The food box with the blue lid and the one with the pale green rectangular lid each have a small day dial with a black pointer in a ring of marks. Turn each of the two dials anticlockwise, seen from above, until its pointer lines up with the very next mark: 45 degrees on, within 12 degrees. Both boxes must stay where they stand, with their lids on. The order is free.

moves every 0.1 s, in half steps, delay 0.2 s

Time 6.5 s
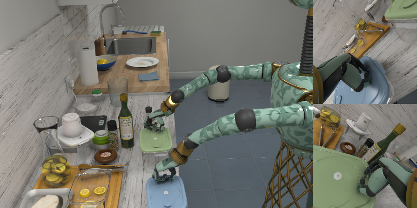C526 R492689573492599487414499550009t514524590i515555591m505536562e568629585 L501699498500600500600500508001t515470590i515450591m505463563e566625476

Ri500499501 Lt500501501
Lt500502501
Rt500504500i500497501 Lt500501501i500501500
Ri500496501 Lt500499500i500503499m500500499
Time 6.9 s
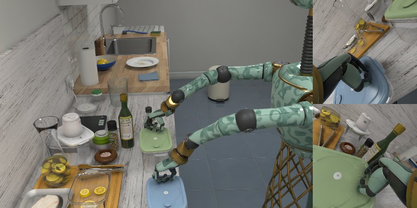C526 R492689573492599487414499550009t514524590i515554591m505536562e567629584 L501699498500600500600500508001t515470590i515449592m505463563e566625476

Rt500504500 Lt501496499i501505498m500500497
Rt500498500i501495500 Lt501495498i501506497
Ri501495500 Lm500500497
Ri500495500 Lt500496498i501506497m500500497
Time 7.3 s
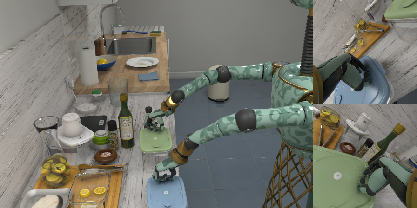C526 R492689573492599487414499550004t514527590i515551592m505536562e567629584 L501699498500600500600500508000t515468589i515451592m505463561e566625476

Rt500501500i500499499
Rt500504499i500497498m500500498 Lm500500497
Rt501506498i501495497m500500497
hold
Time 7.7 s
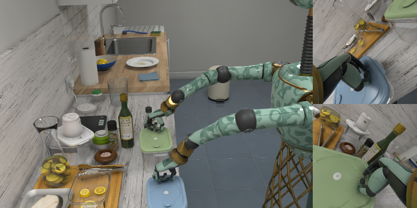C526 R492689573492599487414499550005t514526590i515549592m505536562e567629584 L501699498500600500600500508000t515468589i515451591m505463558e566625476

R510502499501498499500t501506498i501494497m500500497 L507502499500498500500m500500498
R510502499507486496500 L507500499503486500500
R508502500511474494500m500500497 L508500500506474500500
R507502499514468492500 L508500500507470501500m500499498
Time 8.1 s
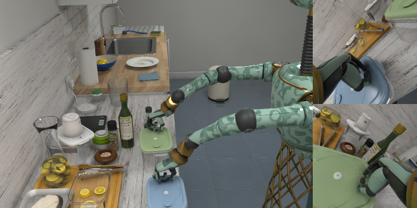C526 R492689573493599489412499547004t515526590i515550592m505537558e567629584 L501699498500600501599500512000t515468589i515451591m505463555e566625476

R507502499516468493500 L507500499506470503500
R509502497517468494500m500500498 L507502499506468503500
R509502497517466497500 L506502500507468501500t501497499i501504498
R509502497517466497500 L506500500507468501500
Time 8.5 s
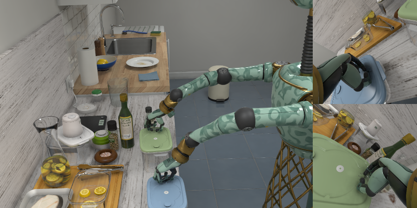C526 R492689573500600499403500525004t515526590i515550591m505537556e567630582 L501699498497600506594501535000t515468589i515451591m505462553e566626479

R509502497517468497500m500501498 L507502499506468503500t501496499i501505498
R509502497518468499500 L507502499506468503500t501495498i501505497
R510502499517466500500 L506502500506468503500
R510502499517466500500 L506502500504468504500i501506497
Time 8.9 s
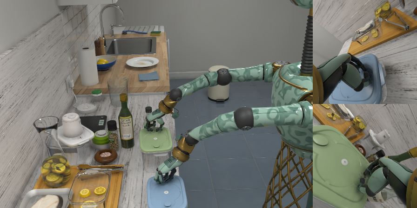C526 R491689573500599512400500501005t516526591i515549591m505537554e567631582 L502699498494599509583500556000t515468589i515451592m505462553e566627482

R509502497518468502500 L506502500504470504500
R509502497517468503500 L506502500504470504500
R510502499516468504500 L507502501504470504500
R508502500511480503500 L507502499503482503500
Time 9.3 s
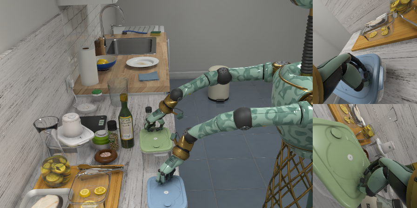C526 R491688573494597524403500477005t516526590i515550591m505538553e568630584 L502699498488599511567500574000t515468589i515451592m505462553e566630486

L506502500501494501500
hold
hold
R508500500t499504498i501495498 L506498500t501496499i501504498
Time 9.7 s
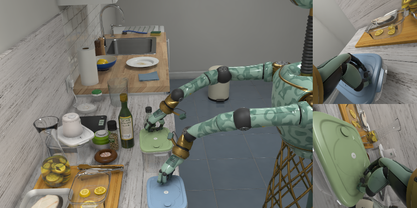C526 R491688573490596528405500468004t516526590i515550591m505538553e568630585 L502699498486598511560500580000t515468589i515451592m505462553e567631488

R508496500t499502499i500498499 L506494500t500499499i500502499
R508486500500498500500t500499500i500501500 L507484499t500501500i500499500
R511472500t500498500i500503500 L509472497t500503500i500498500
R520454500t500493501i499509500m500499502 L517456497t500505500i500495500m500500501
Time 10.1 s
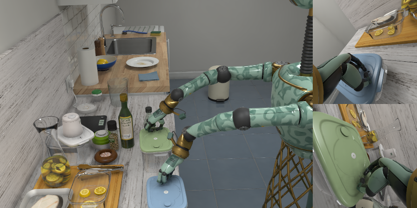C526 R491688573491596528405500468004t515526590i515549591m505538553e568629586 L501699499486598511561500579000t515468589i515451592m505462553e567630488

R527440499t498486501i498516500m500500505 L524440496t499514501i499487500m500501504e502446487
R534434497t497488501i498515500m500499506 L531434492t498516502i498484500m500502506e506438483
R540436498t497491500m500500506 L537436492t497514502i498487500m500501506
R538448499m500500504 L535450493t499509500m500500505
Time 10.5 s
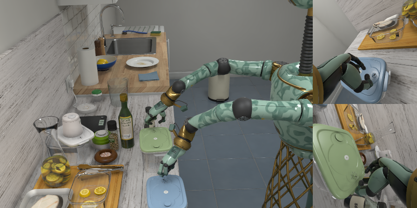C526 R494676573490596528405500467023t514515591i514564591m505537558e570619593 L505687498486598511561500579016t514480590i514439592m505464557e567616484

R533464499t500498499m500500503 L530466493
R520482497 L518482496m500500502
Lm500500501
hold
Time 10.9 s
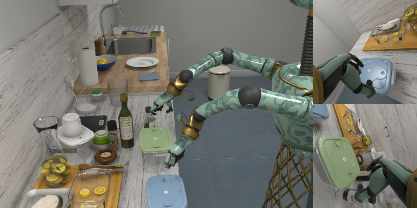C526 R500668573490596528405500468028t513511591i513568591m505537562e573613598 L510678497486598511561500579028t513489590i513433592m505464562e569607480

hold
hold
hold
R510498499 L506498497
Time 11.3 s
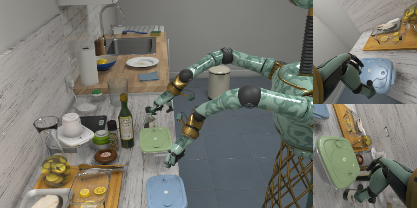C526 R500668573491596528405500468028t513511590i513568591m505537562e573613598 L510679497486598511561500579028t513489590i513432592m505464562e569607480

R511498497
L503500497
hold
hold
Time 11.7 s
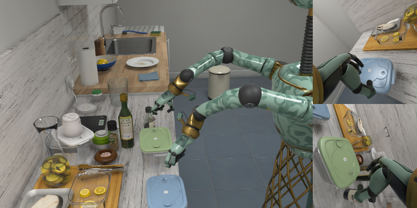C526 R501667573490596528405500468028t513511590i513568591m505537562e573612598 L510678497486598511561500579028t513489590i513432592m505464562e569607480

hold
hold
R507498499
hold
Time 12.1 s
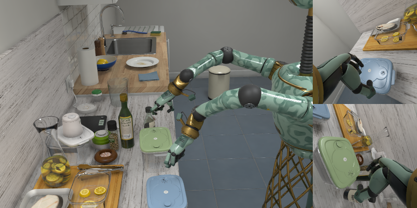C526 R501668573491596528405500468028t513511590i513568591m505537562e573613598 L510679497486598511561500579028t513489590i513432592m505464562e569607480

hold
hold
hold
hold
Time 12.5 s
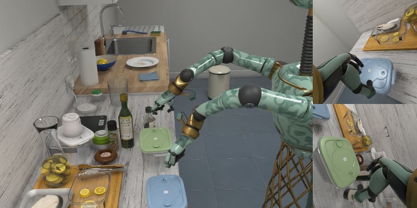C526 R501667573490596528405500468028t513511590i513568591m505537562e573612598 L510678497486598511561500579028t513489590i513432592m505464562e569607480

hold
hold
hold
hold
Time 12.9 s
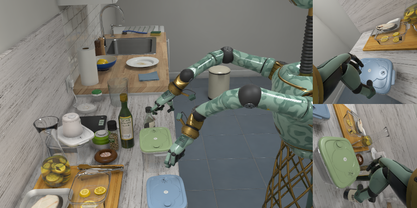C526 R501667573490596528405500468028t513511590i513568591m505537562e573612598 L510678497486598511561500579028t513489590i513432592m505464562e569607480

hold
hold
hold
hold
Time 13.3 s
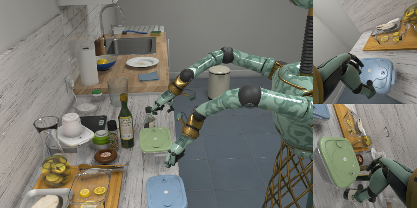C526 R501667573490596528405500468028t513511590i513568591m505537562e573612598 L510678497486598511561500579028t513489590i513432592m505464562e569607480

done
